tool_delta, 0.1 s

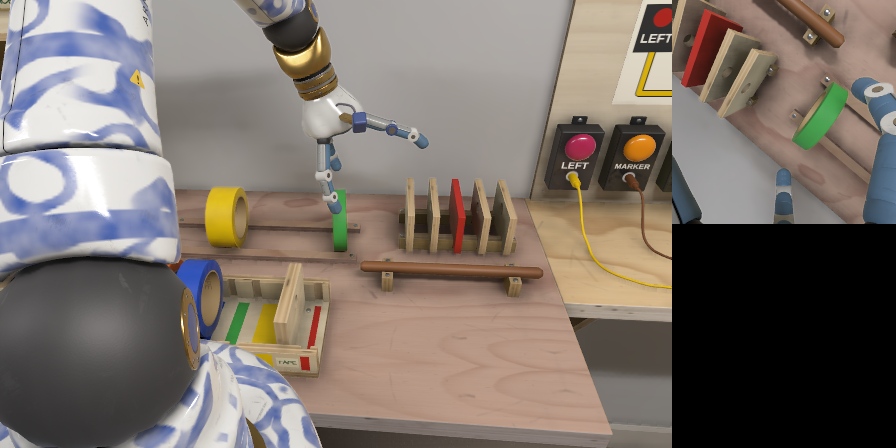R 19 391 684, 34 94 -1, -94 34 1, 142, tips 0 -112 126, 65 37 146, -65 37 147. Base. Camera 527, -2 58 82, 100 4 0

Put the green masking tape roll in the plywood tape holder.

R500503508500500499500t500501500i500500500m500500500 B500500500
